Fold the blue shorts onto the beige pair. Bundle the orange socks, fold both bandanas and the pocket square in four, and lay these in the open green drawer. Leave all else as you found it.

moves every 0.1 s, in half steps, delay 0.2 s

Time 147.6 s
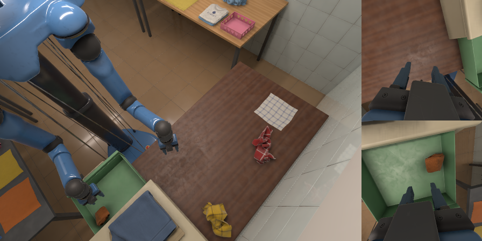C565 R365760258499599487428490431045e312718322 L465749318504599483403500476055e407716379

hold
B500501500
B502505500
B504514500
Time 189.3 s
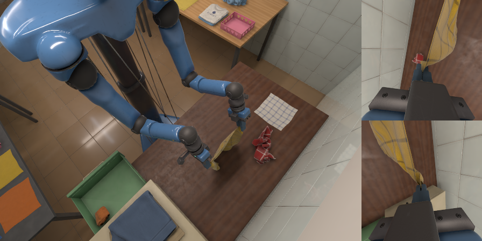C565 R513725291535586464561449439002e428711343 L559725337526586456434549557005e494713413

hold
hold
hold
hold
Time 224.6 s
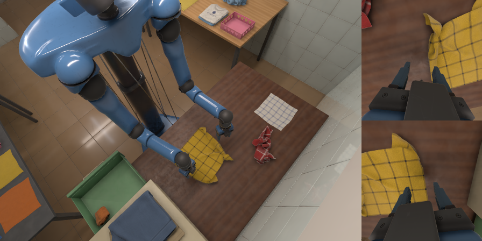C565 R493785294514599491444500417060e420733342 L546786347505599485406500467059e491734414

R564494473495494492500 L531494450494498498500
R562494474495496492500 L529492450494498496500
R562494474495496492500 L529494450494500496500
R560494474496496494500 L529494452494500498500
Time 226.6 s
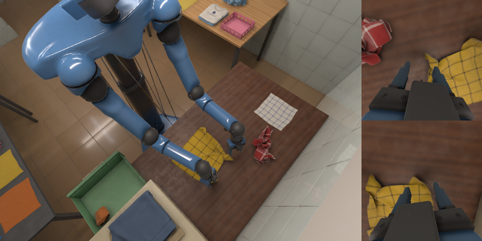C565 R521783281524596486450500414060e439728332 L559783325508597477406500466059e502731399

Re502536500 Le504536496
Re502538498 Le504536496
Re504538498 Le506536494
Re504538498 Le506536494
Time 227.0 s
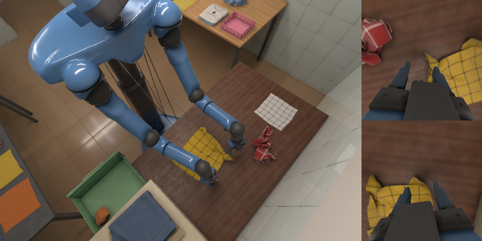C565 R521783281524596486450500414060e439736331 L559783325508597477406500466059e503739398

Re506536498 Le506536494
Re506536496 Le508534493
Re506536496 Le507534491
Re508536495 Le507534491
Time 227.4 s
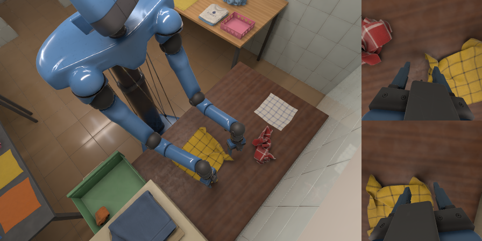C565 R521783281524596486450500414060e440744331 L559783325508597477406500466059e504747397

R500500500e508534495 Le507532491
Re508530495 L500500500e507528491
Re506526496 Le508524493
Re506520498 L500500500e506520494
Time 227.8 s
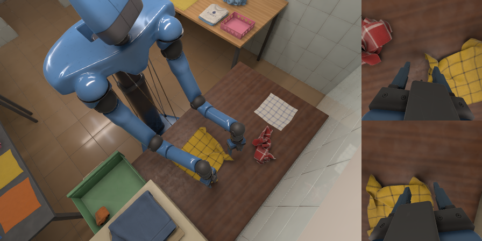C565 R521783281524596486450500414060e442751330 L559783325508597477406500466059e505754395

R500500500e504516498 Le506516496
Re504512498
hold
hold
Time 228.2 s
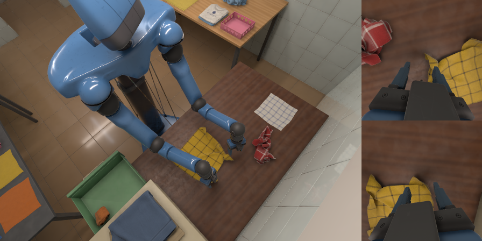C565 R521783281524596486450500414060e443755329 L559783325508597477406500466059e506758394

hold
hold
R502504502500494502470 L500504498500498502478
R504506504498486502500 L500506496502494502500
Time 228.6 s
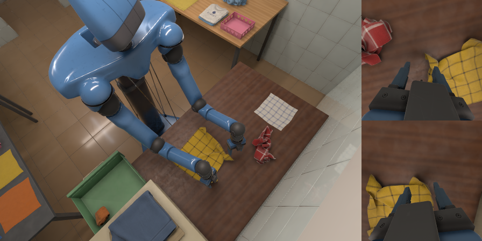C565 R521783281524596486450500414060e443755329 L559783325508597477406500466059e506758394

R506508504498478504500 L501508492502492502500
R508510503499470508500 L501508490502490502500
R508508503497468508500 L501508488502488502500
R508508503496468506500 L501510488504488502500
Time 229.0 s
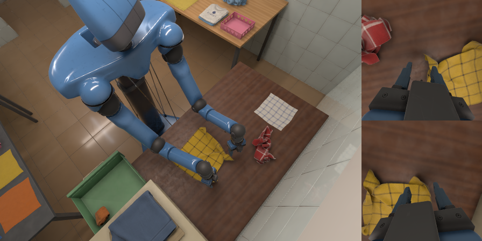C565 R522785282522597489464497407044e445754328 L559785323508597479408499461037e507757393

R508508503496468506500 L499510490504490502500
R508508503497468508500 L499508492502490502500
R508508503499468508500 L501508492502488502500
R508508503499470508500 L501508490504488502500
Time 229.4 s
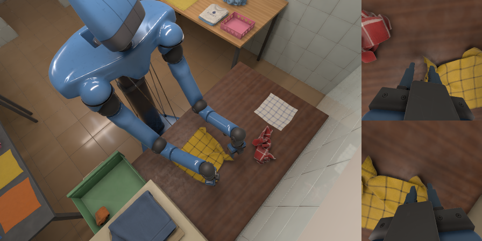C565 R524787283519598491489493401030e447752327 L559787321508598482412499453037e507755390

R506508504497470508500 L501508490504488502500
R506508504496468506500 L501508492502488502500
R506508502498468506500 L500508494502488502500
R506508502499468508500 L500508494504490502500
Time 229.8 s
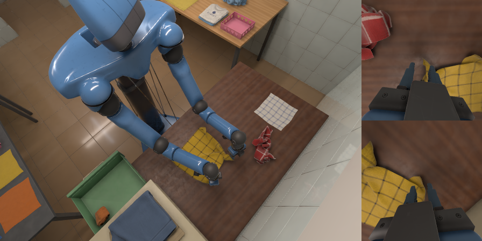C565 R526789283515599494513492401030e450749327 L560789319508599485416499445037e508753388

R504506502497468508500 L502508494504490502500
R504506502497468508500 L502508494502488502500
R504508502497468508500 L500506496502488502500
R504506502496468506500 L500506496504488502500
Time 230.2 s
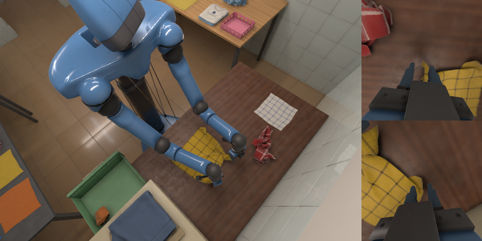C565 R527791284510599495537492408030e453746326 L560791317508599489422499438037e509752386

R502506502498470506500 L500506498504488502500
R502508502499470508500 L500508498502490502500
R506512504498468506500 L502512498502490502500
R508514503500468506500 L502516498504490504500
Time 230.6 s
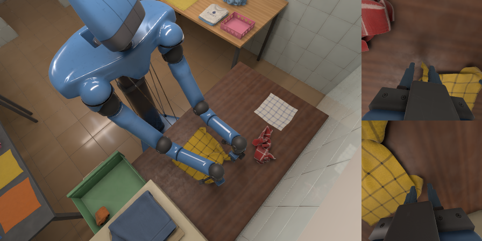C565 R528792284506600495559493419030e455744325 L560793316507599492427500431037e509750384

R506516504502468506500 L500518498504490504500
R506518502504468506500 L500518498504490504500
R506518502504468504500 L500520500504490506500
R502520502504470504500 L500520500504490506500
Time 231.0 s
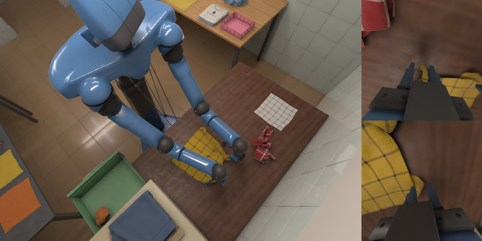C565 R530796285502600498577497436030e458740324 L560797316505600496433500426037e510748382

R500528502502480502500 L500530500
R500536502500492500500 L500538500
R500534500500498500500 L498534502
R500524500 L498524500
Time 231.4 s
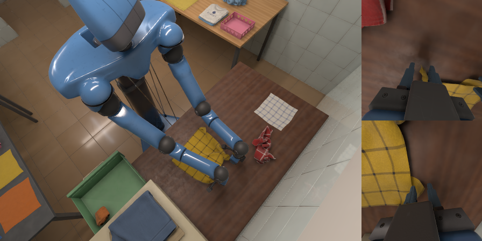C565 R530803285500600500586500449030e460738323 L560803316503600498436500423037e511747381

R500512500 L500514500
hold
hold
hold
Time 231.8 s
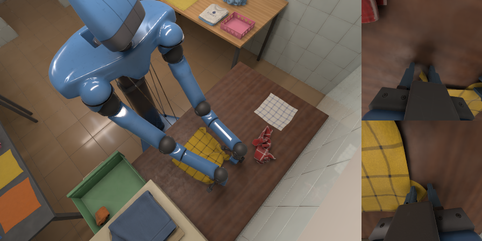C565 R530806285500600500586500449030e460737323 L560807316503600498436500423037e511747381

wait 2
R498498502500500500490 L498500500500498500489
R494498502500500500480 L498500500500498500477
R494500504 L500498500500500500500
R494500504500500500474 L500498500500500500462
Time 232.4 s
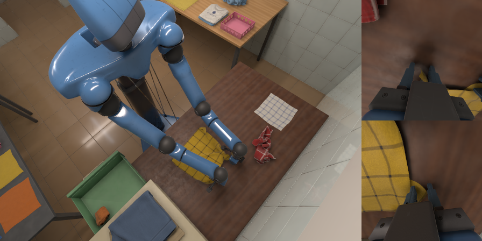C565 R529806285500600500586500449026e460738323 L560807316503600498437500423037e511747382

R494500504
R494500502
hold
hold
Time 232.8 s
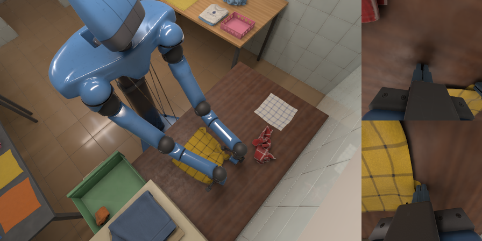C565 R528806286500600500586500449002e458740324 L560807316503600498437500423002e511747381

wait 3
R502492496498502498500 L502492502498496500500
R503484492498506498500 L504484502496492500500
R503478488498510496500 L508476501492486501500
R505472482496514494500 L512470501490480501500
